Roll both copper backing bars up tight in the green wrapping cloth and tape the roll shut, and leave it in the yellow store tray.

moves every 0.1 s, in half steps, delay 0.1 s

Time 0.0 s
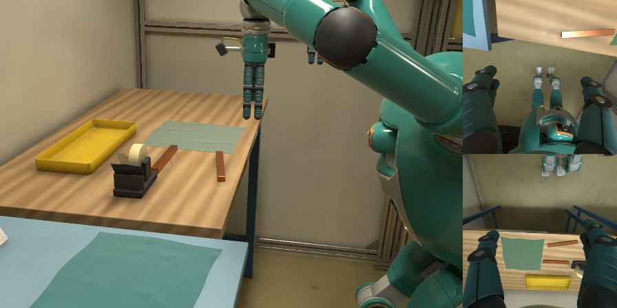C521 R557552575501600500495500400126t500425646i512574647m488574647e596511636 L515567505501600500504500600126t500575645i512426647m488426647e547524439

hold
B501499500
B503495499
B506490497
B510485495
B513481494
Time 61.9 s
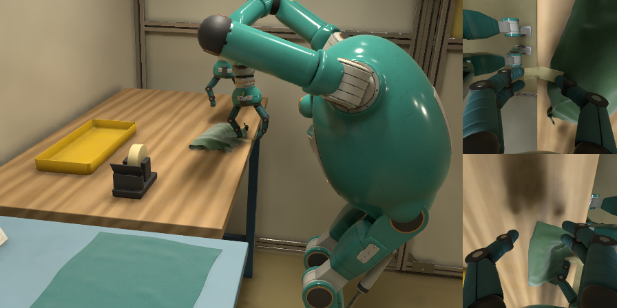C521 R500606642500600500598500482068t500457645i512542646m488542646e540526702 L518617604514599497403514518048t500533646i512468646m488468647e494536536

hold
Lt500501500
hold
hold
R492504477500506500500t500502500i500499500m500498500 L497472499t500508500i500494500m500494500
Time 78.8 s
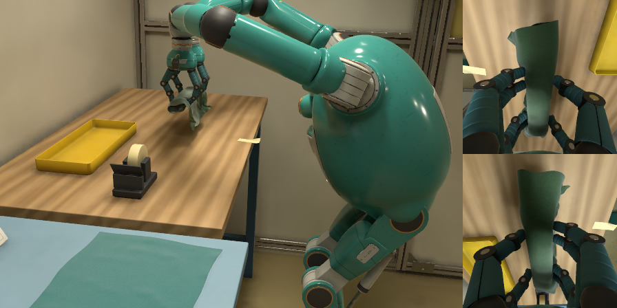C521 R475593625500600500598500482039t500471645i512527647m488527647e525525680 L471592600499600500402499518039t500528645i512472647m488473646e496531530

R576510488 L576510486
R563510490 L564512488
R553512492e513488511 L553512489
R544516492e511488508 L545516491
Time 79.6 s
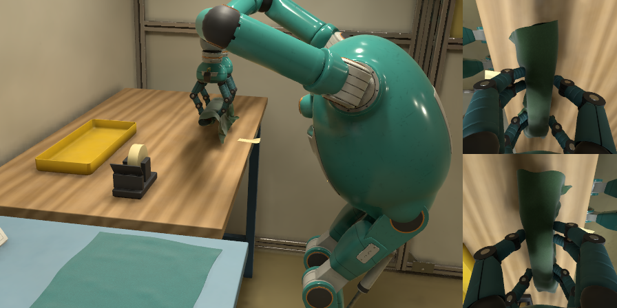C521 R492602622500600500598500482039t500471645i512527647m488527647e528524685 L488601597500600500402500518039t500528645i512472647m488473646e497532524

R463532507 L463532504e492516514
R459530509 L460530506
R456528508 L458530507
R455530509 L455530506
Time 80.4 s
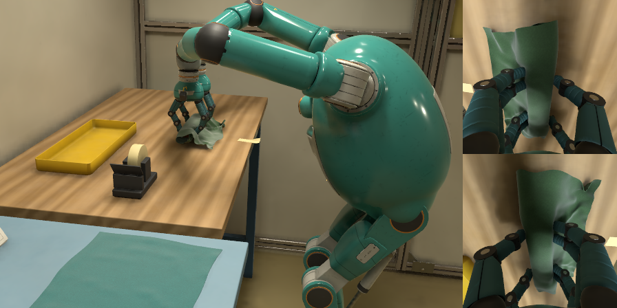C521 R475616625501600500598499482039t500471645i512527647m488527647e521535681 L471614600500600500402500518039t500528645i512472647m488473646e493540530

R473518505 L475518505
R480514504 L480514502
R484514504 L485514501
R490506503 L491508500
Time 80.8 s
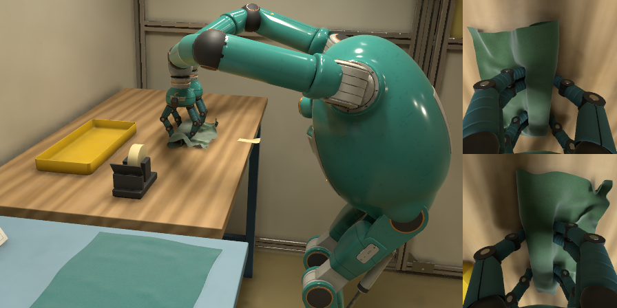C521 R470620626501600500598499482039t500471645i512527647m488527647e519539678 L465619601500600500402500518039t500528645i512472647m488473646e492545533

R496502502
L499504498
hold
R498502501i500480494m500479494 L499506498m500518495
Rt500517494i500487496m500486496 Lt500482494i500514496m500513497
Rt500503499i500499499m500499499 Lt500496499i500503499m500502499
Rt500493500i500508500m500508500 Lt500506500i500495500m500494500
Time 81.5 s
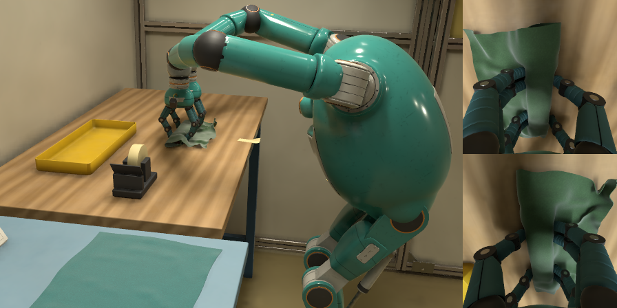C521 R469621626500600500598500482039t500471645i512527647m488528647e518540678 L464619602500600500402500518039t500528645i512472647m488472646e492545534

Rt500491501i500509500m500509500 Lt500507500i500494500m500493500
Rt500490500i500510500m500509500 Lt500508500i500494500m500493500
Rt500495500i500508500m500504500 Lt500504501i500494501m500494501
Rt500499500 Lm500495501
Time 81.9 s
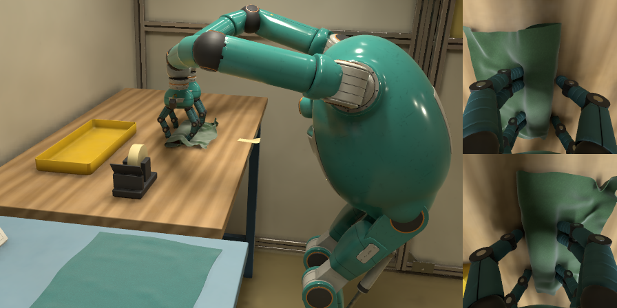C521 R469621626500600500598500482056t500463645i512535646m488536647e518540678 L464620601500600500402500518051t500535645i512467646m488467646e492545534

Lt500499500
Ri500499500
R502500499 L500502500i500497500
R502498499 Lm500499500
Ri500499501 L501500502
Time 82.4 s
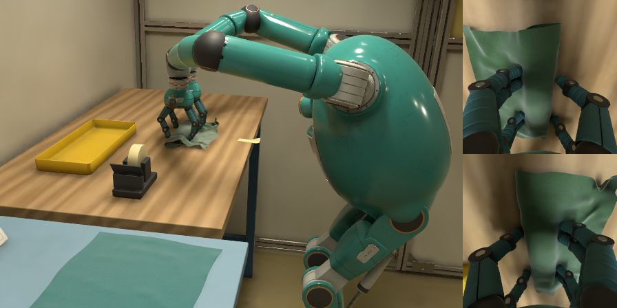C521 R469621626500600500598500482057t500463646i512537646m488536647e518540678 L464619601500600500402500518053t500535645i512465647m488464647e492545534

R500498500i500499500 Li500499500
R500496500 L500498500m500500501
R500492500i500499500 L500496500
R500482500 L500488500i500501500m500501500
R502456508 L503460505i500502500m500502499
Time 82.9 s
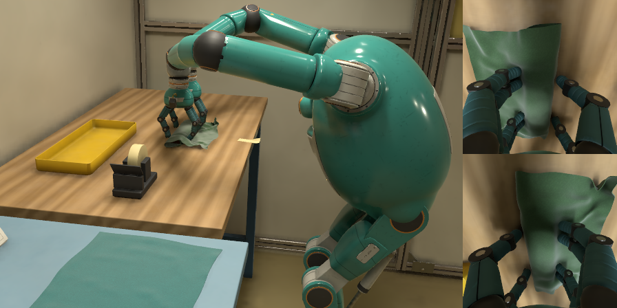C521 R469620626500600500598500482057t500463646i512536646m488536647e518540678 L464619601500600500402500518054t500535645i512464647m488464647e492545534

R507434521 L506434511501502506500
R517442548e530462538 L512442514506504528500m500501500
R526468572 L519468519513508552500
R530482584 L527484524516510562500
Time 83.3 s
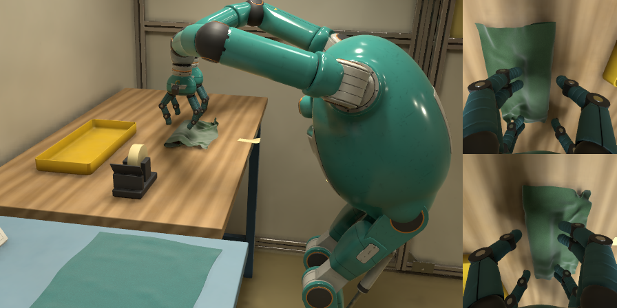C521 R471609631500600500598500482057t500463646i512536647m488536647e522534683 L465609603491600502402491519052t500535645i512465647m488466646e493539532

R528486580 L529490528516510562500e515462499
R516490550 L527490529516510562500e511470517
R505498518 L527492529514510559500
L517494518509506538500
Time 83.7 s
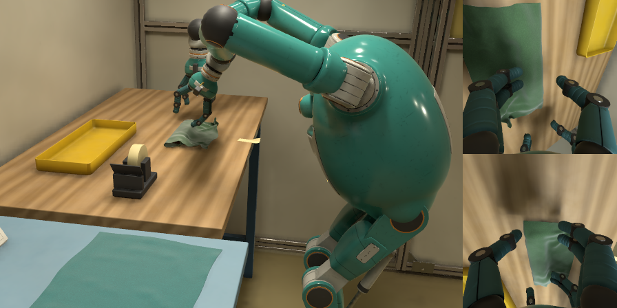C521 R476606646500600499598500482057t500463646i512536647m488536647e531532695 L470606609448584514419446522052t500535645i512466647m488466647e497530530

hold
R500500500 L497500499501500502500
hold
B499500500
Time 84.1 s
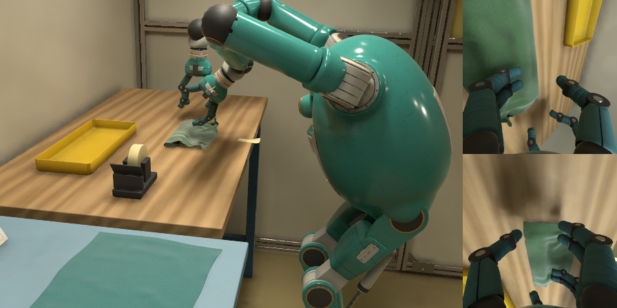C521 R476606646500600500598500482057t500463646i512536647m488536647e531532695 L471605611435573520430432521052t500535645i512466647m488466647e496530533

B493500500
B482500500
B468500499
B456500499
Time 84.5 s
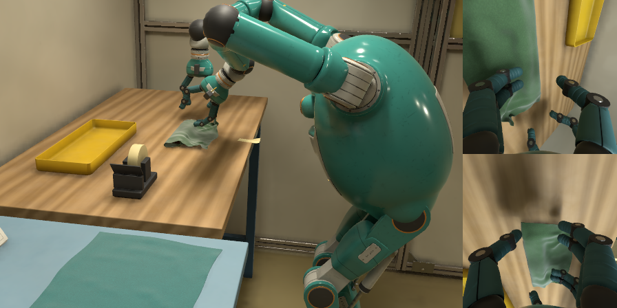C521 R479607646501600499598499482057t500463646i512536647m488536647e534532694 L474605611435574520430432521052t500535645i512466647m488466647e500530533

B446499499
B440499499
B436499498
B436499498
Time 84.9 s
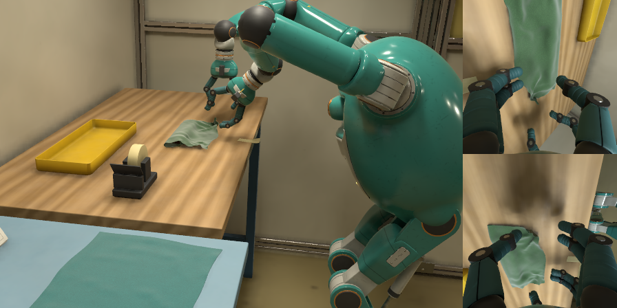C521 R501606643500600500598499481057t500463646i512536647m488536647e556532691 L496605607435573520430432521052t500535645i512466647m488466647e521530529

B439499498
B445499499
B453499499
B463500499
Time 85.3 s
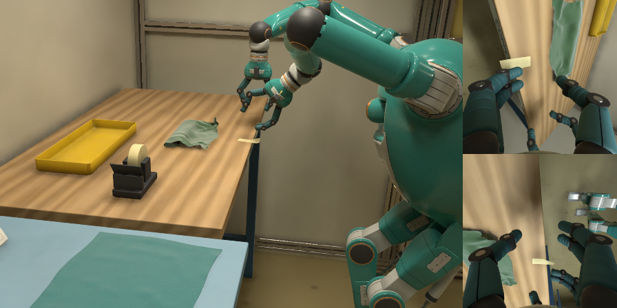C521 R528606639500600500598500481057t500463646i512536647m488536647e582532687 L523605604435573520430432522052t500535645i512466647m488466647e547530526

B475500499
B489500500
hold
hold
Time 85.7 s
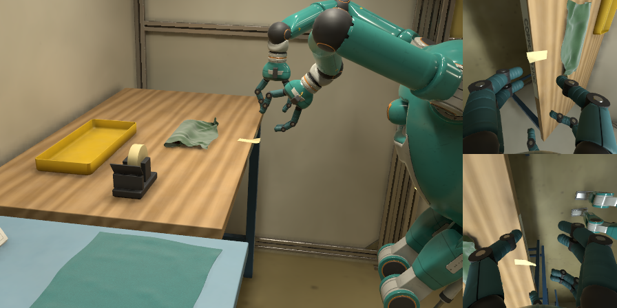C521 R540606637500600500598500481057t500463646i512536647m488536647e594532685 L535604602435573520430432522052t500535645i512466647m488466647e558530524

hold
hold
hold
hold
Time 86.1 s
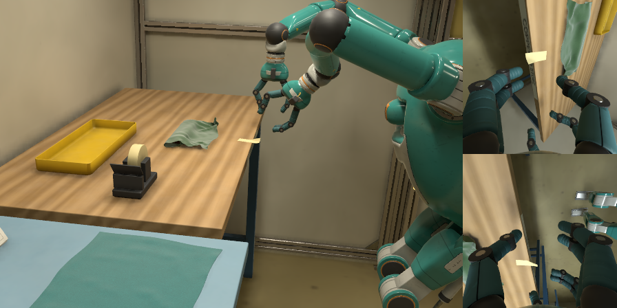C521 R539606637500600500598500481057t500463646i512536647m488536647e594532685 L533605602435573520430432522052t500535645i512466647m488466647e557530524

hold
L497516495t500495500i500505500m500505500
L494532490500502500500
L493540488i500505500m500505500
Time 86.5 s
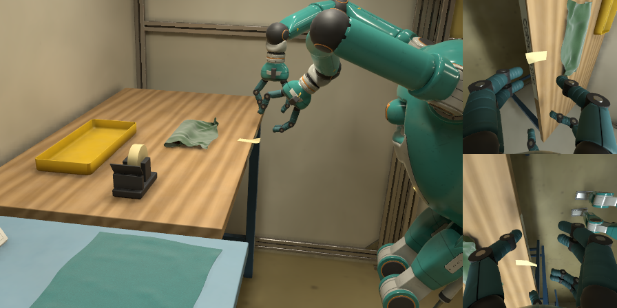C521 R539606637500600500598500481057t500463646i512536647m488536647e594532685 L533607601435573520430432522048t500533645i512467647m488468647e557533523

L493538488t500495500i500505500m500505500
L491534491500502500500t500497499i500502499m500503499
L487532493t500491498i500507498m500508498e495516498
L484524500t500498500i500502500m500502500
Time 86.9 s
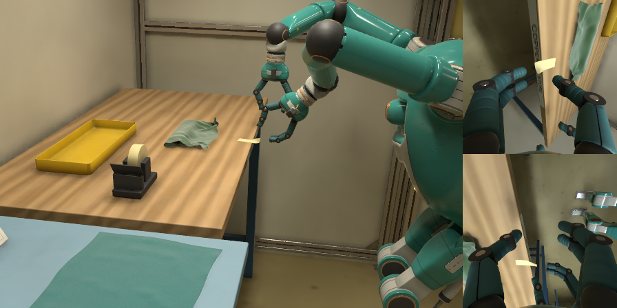C521 R539606637500600500598500481057t500463646i512536647m488536647e594532685 L531614599435573521430432523039t500528645i512472647m488472647e555537522

L483520503t500494499i500505499m500505499
L484518504t500503501i500499501m500498501
L482516505
L481514506
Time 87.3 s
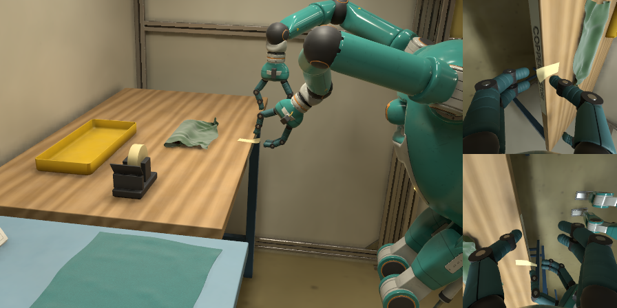C521 R539606637500600500598500481057t500463646i512536647m488536647e594532685 L528619599435573521430432523030t500523644i512476646m488477646e554540523

L482512505
L490508503
hold
hold
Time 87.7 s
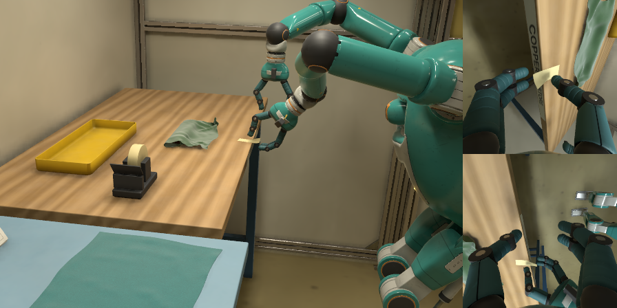C521 R539606637500600500598500481057t500463646i512536647m488536647e594532685 L524621601435573521430432523035t500527645i512474646m488474647e554542524

hold
L498500501t500496500i500504500m500505500
L497498502
Lt500496500i500504500m500505500
Lt500496500i500504500m500505500
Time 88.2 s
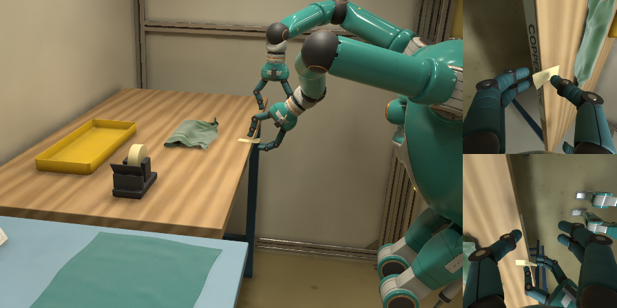C521 R539606637500600500598500481057t500463646i512536647m488536647e594532685 L524621601435573521430432523030t500524645i512477646m488477647e554542524

Lt500496500i500504500m500505500
Lt500496500i500504500m500505500
Lt500496500i500504500m500505500
Lt500496500i500504500m500505500
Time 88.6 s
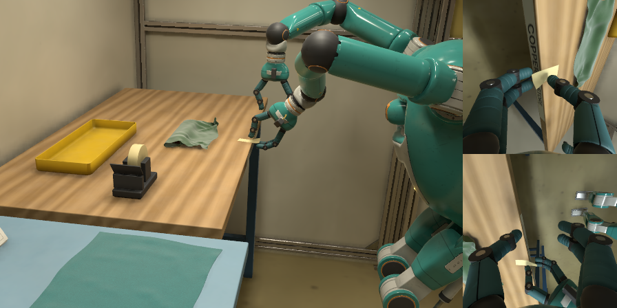C521 R539606637500600500598500481057t500463646i512536647m488536647e594532685 L524621601435573521430432523020t500519645i512481646m488483647e554542524

Lt500496500i500504500m500505500
Lt500496500i500504500m500505500
Lt500496500i500504500m500505500
Lt500496500i500504500m500505500
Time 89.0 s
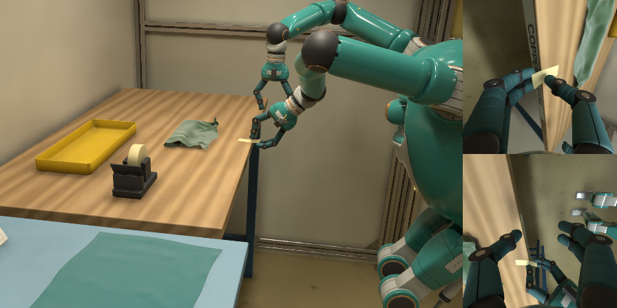C521 R539606637500600500598500481057t500463646i512536647m488536647e594532685 L524621601435573521430432523011t500515645i512485646m488488647e554542524

Lt500496500i500505500m500505500
Lt500496500i500505500m500505500
Lt500496500i500505500m500505500
Lt500496500i500505500m500506499
